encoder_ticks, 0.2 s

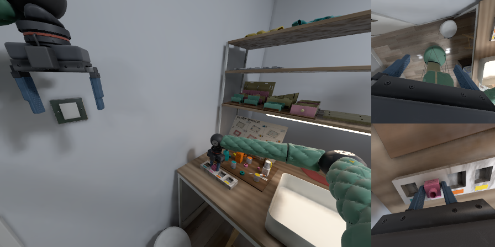R joints 76 62 -85 103 82 -84 108, 758 -408 44, 0 0 -100, -92 -39 0, 41. L joints 130 48 -85 120 -49 104 -101, 498 153 563, 0 0 -100, 0 -100 0, 110. Torso joints 608. Base. Camera 151 -27 627, 90 -26 -35, -27 -96 0
2913,2753,1084,3215,2980,1089,3275,41,3525,2592,1076,3418,1491,3232,899,110,608,0,0,2048

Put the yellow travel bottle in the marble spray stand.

2968,2755,1014,3215,3000,1116,3278,41,3526,2592,1076,3418,1491,3232,899,110,607,0,0,2048
